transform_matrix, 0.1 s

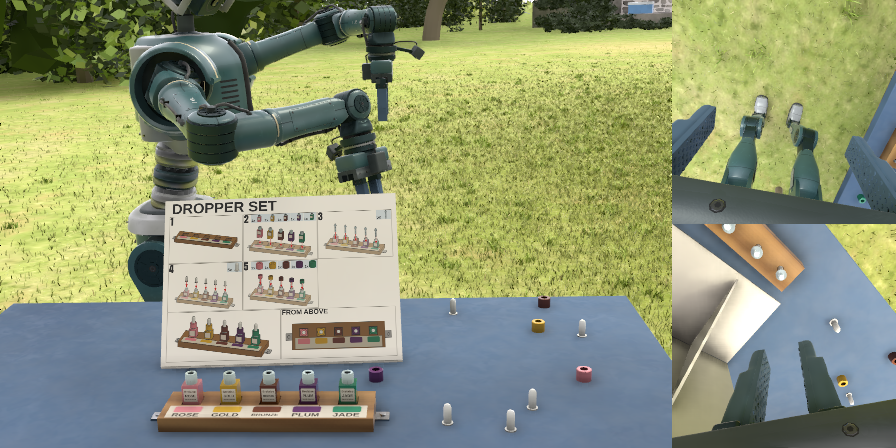R 450 -331 208, 20 -14 -97, 56 83 -1, 26. L 461 62 351, 0 0 -100, 0 -100 0, 110. Base. Camera 520 -1946 612, -9 96 -25, 100 8 -4
right matrix: -0.803 0.563 0.196 0.450 0.545 0.827 -0.141 -0.331 -0.242 -0.006 -0.970 0.208; gripper: 0.026
left matrix: 1.000 0.001 0.000 0.461 0.001 -1.000 0.000 0.062 0.000 0.000 -1.000 0.351; gripper: 0.110
base: 0.000 0.000 0.000

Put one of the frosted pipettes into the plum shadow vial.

right matrix: -0.870 0.438 0.226 0.445 0.425 0.899 -0.108 -0.320 -0.251 0.002 -0.968 0.147
left matrix: 1.000 0.001 0.000 0.461 0.001 -1.000 0.000 0.062 0.000 0.000 -1.000 0.350
